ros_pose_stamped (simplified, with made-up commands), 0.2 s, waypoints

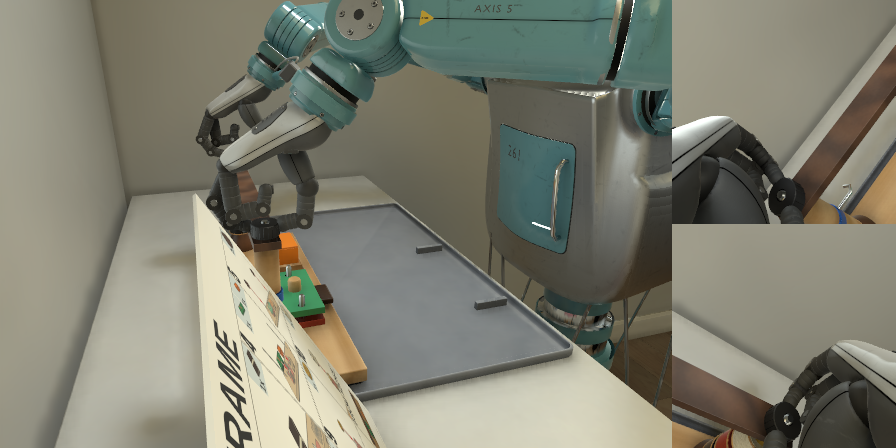R 652 -108 187, 0 0 -100, 96 -29 0, 13, tips 18 27 106, 18 66 108, 7 44 68. L 651 235 190, 0 1 -100, -98 22 0, 12, tips 17 -28 106, 17 -66 108, 6 -43 69. Base. Camera 708 698 384, -26 -89 -37, -96 28 -1
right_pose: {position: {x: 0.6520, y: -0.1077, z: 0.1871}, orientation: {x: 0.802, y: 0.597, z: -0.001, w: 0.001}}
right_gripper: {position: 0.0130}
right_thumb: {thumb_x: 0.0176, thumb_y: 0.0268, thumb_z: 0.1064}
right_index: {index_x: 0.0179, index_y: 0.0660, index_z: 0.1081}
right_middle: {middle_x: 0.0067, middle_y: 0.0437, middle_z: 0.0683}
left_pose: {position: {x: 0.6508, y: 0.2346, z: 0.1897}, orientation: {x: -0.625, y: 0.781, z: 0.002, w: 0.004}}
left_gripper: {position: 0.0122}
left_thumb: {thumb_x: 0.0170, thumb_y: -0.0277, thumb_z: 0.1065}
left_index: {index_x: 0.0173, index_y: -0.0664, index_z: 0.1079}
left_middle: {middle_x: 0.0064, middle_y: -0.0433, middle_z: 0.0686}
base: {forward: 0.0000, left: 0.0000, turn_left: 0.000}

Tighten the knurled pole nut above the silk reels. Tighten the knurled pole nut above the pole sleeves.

right_pose: {position: {x: 0.6516, y: -0.1077, z: 0.1871}, orientation: {x: 0.912, y: 0.410, z: -0.001, w: 0.000}}
right_gripper: {position: 0.0000}
right_thumb: {thumb_x: 0.0181, thumb_y: 0.0343, thumb_z: 0.1037}
right_index: {index_x: 0.0193, index_y: 0.0569, index_z: 0.1039}
right_middle: {middle_x: 0.0067, middle_y: 0.0437, middle_z: 0.0662}
left_pose: {position: {x: 0.6516, y: 0.2336, z: 0.1897}, orientation: {x: -0.442, y: 0.897, z: 0.004, w: 0.005}}
left_gripper: {position: 0.0000}
left_thumb: {thumb_x: 0.0174, thumb_y: -0.0362, thumb_z: 0.1032}
left_index: {index_x: 0.0184, index_y: -0.0572, index_z: 0.1044}
left_middle: {middle_x: 0.0064, middle_y: -0.0433, middle_z: 0.0666}
base: {forward: 0.0000, left: 0.0002, turn_left: 0.000}
